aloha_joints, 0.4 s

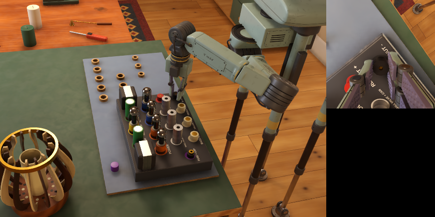R joints -86 103 64 136 62 98 74, 511 72 86, 0 0 -100, -78 63 0, 22. Torso joints 550. Base. Camera 881 1125 952, -22 -73 -65, -97 24 6
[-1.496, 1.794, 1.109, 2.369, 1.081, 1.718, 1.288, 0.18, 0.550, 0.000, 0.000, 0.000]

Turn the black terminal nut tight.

[-1.492, 1.785, 1.099, 2.372, 1.081, 1.729, 2.188, 0.10, 0.550, 0.000, 0.000, 0.000]
